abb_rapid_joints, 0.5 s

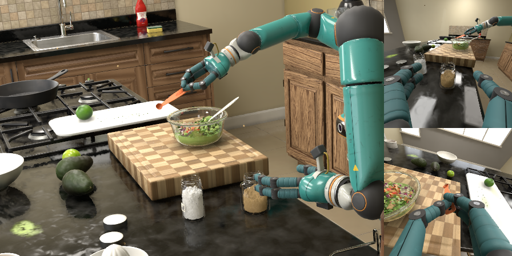R joints 122 69 -84 109 64 -30 121, 626 -14 171, 64 63 -44, 76 -59 26, 0, tips 0 -1 142, 12 0 144, -12 4 146. L joints 35 143 -111 125 51 98 99, 219 451 108, 84 -54 -10, -54 -84 -1, 99, tips 0 59 146, 12 -58 147, -12 -57 147. Torso joints 397. Camera -106 1622 599, 39 -87 -30, -92 -38 -8
T_ROB_R: MoveAbsJ [122.2,68.9,-84.2,109.5,63.8,-30.0,120.9], vmax, fine, tool0;
T_ROB_R: g_MoveTo 0.0;
T_ROB_R: Set_thumb [0.0,-1.4,142.4];
T_ROB_R: Set_index [11.5,-0.2,143.9];
T_ROB_R: Set_middle [-11.5,4.0,145.6];
T_ROB_L: MoveAbsJ [35.0,142.7,-111.4,124.6,51.3,98.3,98.7], vmax, fine, tool0;
T_ROB_L: g_MoveTo 99.1;
T_ROB_L: Set_thumb [0.0,58.7,145.5];
T_ROB_L: Set_index [11.5,-57.6,146.9];
T_ROB_L: Set_middle [-11.5,-57.4,147.0];
Set_torso [397.2];

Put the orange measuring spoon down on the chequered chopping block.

T_ROB_R: MoveAbsJ [102.7,65.5,-71.8,114.2,36.3,-35.6,152.3], vmax, fine, tool0;
T_ROB_R: Set_thumb [0.0,22.8,125.3];
T_ROB_R: Set_index [11.5,-18.3,132.7];
T_ROB_R: Set_middle [-11.5,-19.8,131.9];
T_ROB_L: MoveAbsJ [35.0,142.8,-111.4,124.6,51.3,98.4,98.7], vmax, fine, tool0;
T_ROB_L: g_MoveTo 99.5;
T_ROB_L: Set_thumb [0.0,59.4,145.3];
T_ROB_L: Set_index [11.5,-57.6,146.8];
T_ROB_L: Set_middle [-11.5,-57.7,146.9];
